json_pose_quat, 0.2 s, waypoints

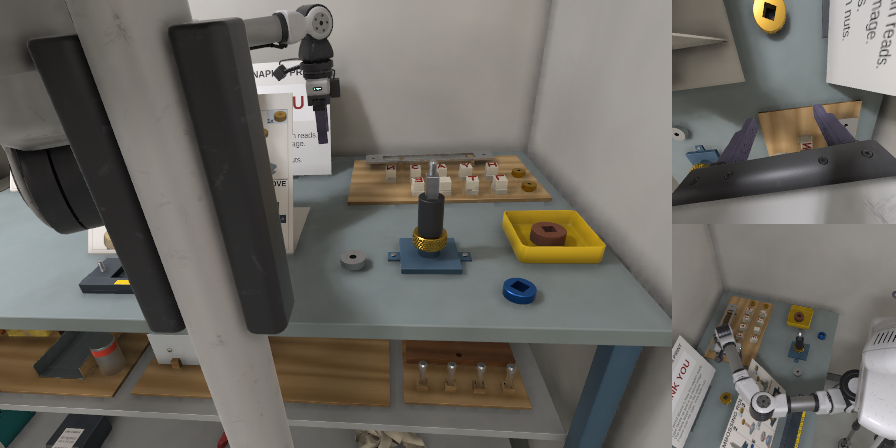R 812 -117 151, 1 -1 -100, 99 10 1, 79. Base. Camera -75 -261 407, 87 13 -48, 11 -99 -7
{"arm": {"position": [0.812, -0.117, 0.151], "rotation": [0.007, 0.670, 0.743, 0.001], "gripper": 0.079}, "base": [0.000, 0.000, 0.000]}

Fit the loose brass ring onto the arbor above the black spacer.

{"arm": {"position": [0.812, -0.058, 0.140], "rotation": [0.001, 0.565, 0.825, 0.002]}}
